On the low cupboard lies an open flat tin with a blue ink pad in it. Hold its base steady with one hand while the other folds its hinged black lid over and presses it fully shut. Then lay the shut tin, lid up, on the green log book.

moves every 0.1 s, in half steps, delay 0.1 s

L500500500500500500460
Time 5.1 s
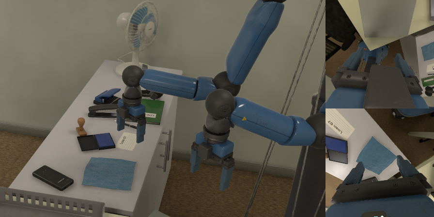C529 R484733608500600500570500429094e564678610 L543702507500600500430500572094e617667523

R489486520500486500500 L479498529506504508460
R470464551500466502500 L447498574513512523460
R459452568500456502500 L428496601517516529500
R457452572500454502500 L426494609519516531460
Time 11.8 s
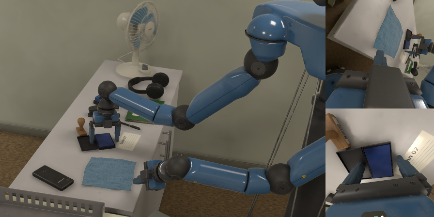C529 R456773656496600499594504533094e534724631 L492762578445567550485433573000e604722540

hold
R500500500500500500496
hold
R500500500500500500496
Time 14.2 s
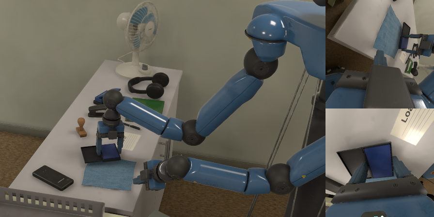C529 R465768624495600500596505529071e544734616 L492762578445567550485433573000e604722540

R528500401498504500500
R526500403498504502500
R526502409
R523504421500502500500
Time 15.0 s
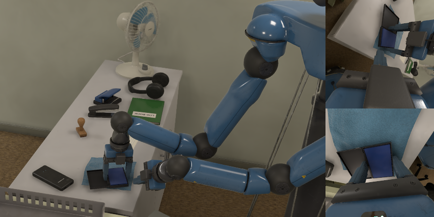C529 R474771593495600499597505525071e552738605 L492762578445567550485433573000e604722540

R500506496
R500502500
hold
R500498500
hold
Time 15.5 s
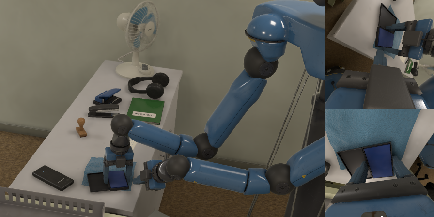C529 R474772591495600498597505525071e552738604 L492762578445567550485433573000e604722540

hold
R500500500502500500523
hold
R500498500500500500500
hold
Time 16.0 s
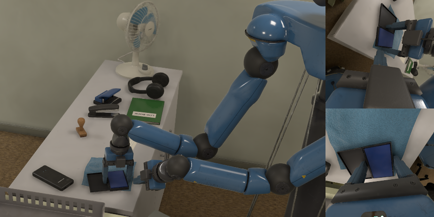C529 R474772591495600499597505525084e552738604 L493762578445567550485433573000e604722540

R500500500
hold
R496490498498500502500
R486474495494498506500
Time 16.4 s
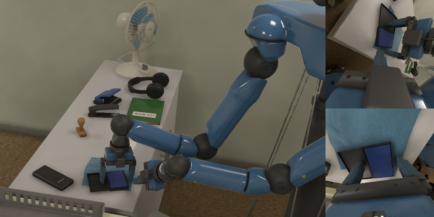C529 R474771591495600498597505525094e552738604 L492762578445567550485433573000e604722540

R470466491488498510460 L498500504
R453470486486498511460 L496502510
R437480484486498511460 L489504518
R429488481486498511500 L485508521
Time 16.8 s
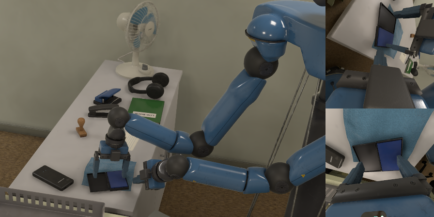C529 R466765589488599490596514526088e548736605 L492762580445567550485433573000e604722541

R427494481486500511460 L483510525
R427496483486500511460 L483508525
R439496486488498510460 L487504522
R456496490492498508462 L491502516
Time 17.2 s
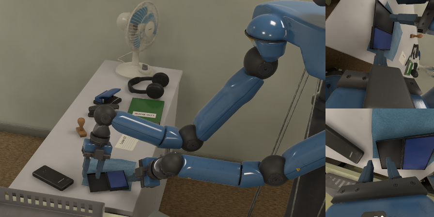C529 R450764585481596479594524524031e539730605 L488764585445567550485433573000e599717543

R476498495496500506500 L494502508
R492498498
hold
R500498500
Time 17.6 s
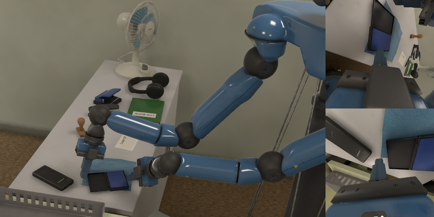C529 R445764584478595476593528524000e535728605 L487765587445567550485433573000e597714544

hold
R500508500 L502508502
R502524500 L502522504
R502532500 L502528502
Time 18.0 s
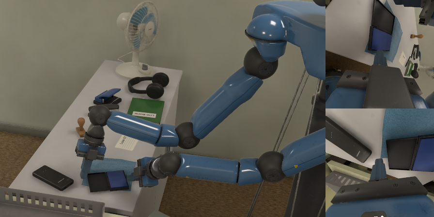C529 R445766584478595476593528524000e536728605 L487767587445567550485433573000e597714545

R502528500 L502524498
R502520500 L502518498
R502512500 L500510498
L502510498
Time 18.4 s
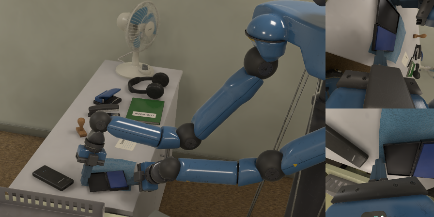C529 R446771584478595476593528524000e537729605 L487770587445566551486433573000e596713545

R498502500
hold
L502510498
hold
R502500502
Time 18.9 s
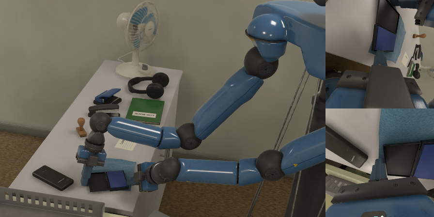C529 R445771584478595476593528524000e537729605 L487770587444566551486433573000e596713545

R508502502
R510498502
R508490502
R506480502
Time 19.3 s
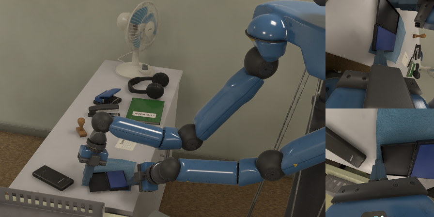C529 R447771584478595476593528524000e538730606 L487770587445566551486433573000e596713545

R508474502
R512468502
R516464505
R524464505
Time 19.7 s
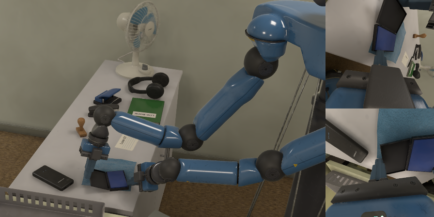C529 R449764585477594476593529524000e539730606 L487770587445566551486433573000e596713545

R534466507
R542472510
R550478512500498496500
R555488516498498494500
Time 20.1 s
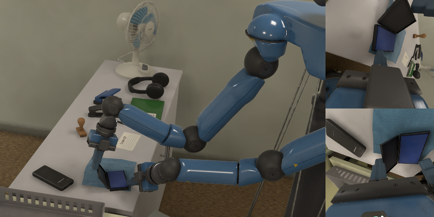C529 R457754587477594476593529524000e543733607 L487770587445566551486433573000e596713545

R557498520
R551506522496498496500
R549512522492498496500 L502508500
R545520520492498496500 L504508500496500498500
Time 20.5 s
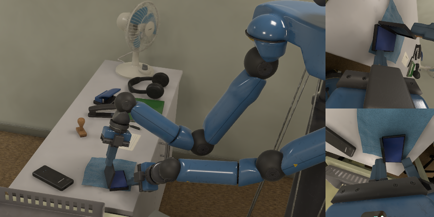C529 R468755591479594473593527524000e549737609 L487770587445566551486433573000e596713545

R539530518494498496500 L508506500494504500500
R531534515496498498500 L508508500494506502500
R524534511 L506508500496506502500
R516530507 L506508500496504502500
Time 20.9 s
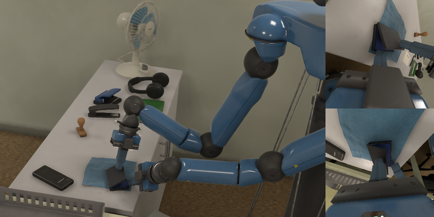C529 R476761595482593469593526524000e558741611 L487770587444567550490435575000e597714545

R508526502 L504508500498502500500
R506520502 L502508500
R504518502 L500508500
R502524500498500498500
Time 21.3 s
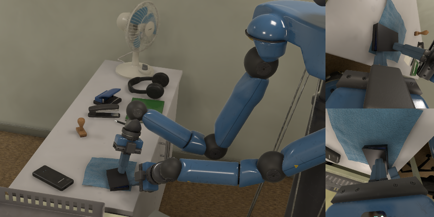C529 R478766596481593469593527524000e562742611 L488771587444566550491436576000e597714545

R502532500
R502538500 L496506498
R500536500
R494502500500500500510 L498504502
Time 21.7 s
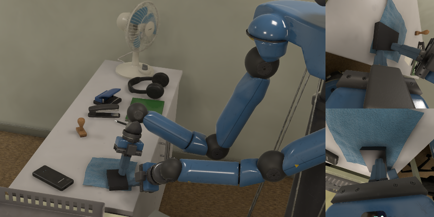C529 R478768596481593468593527524000e563742612 L488771587445567550491436576000e597714545

R496500500500500500505
hold
hold
L500502500
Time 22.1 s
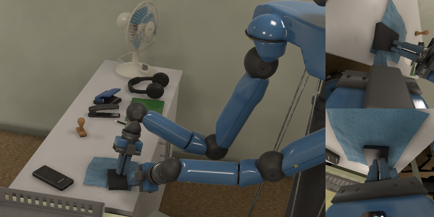C529 R478767596481593468593528524010e563742612 L488771587445567550491436576000e597714545

hold
hold
R498494498500500498510 L504494494
R496486496502502496540 L511484486
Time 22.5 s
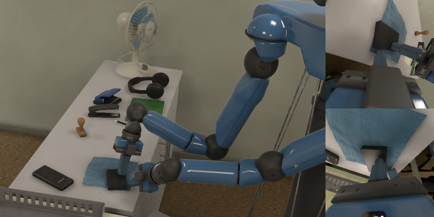C529 R478767596482593468593527524000e563742612 L488771586445567550491436576000e598715544

R494486494504504492540 L517468473
R494490492504506488540 L526456461498500498500
R494494490507510486540 L538454455492500494500
R492498488507510486540 L548458454488500488540
